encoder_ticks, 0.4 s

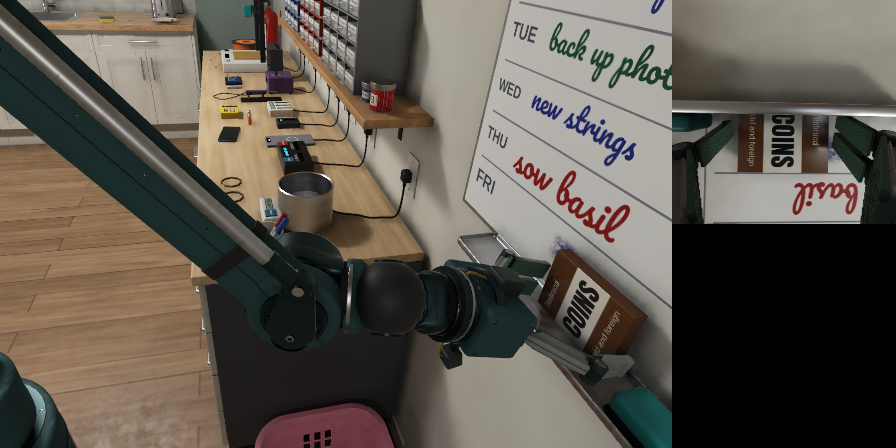R joints 62 14 137 45 25 -48, 534 -745 256, 69 -66 -30, 69 73 0, 158. Torso joints 21. Camera -28 -674 676, 73 42 -54, 52 -85 5
2750,2208,3603,2562,2330,1502,158,21

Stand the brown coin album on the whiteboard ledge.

2772,2133,3591,2594,2348,1467,163,21
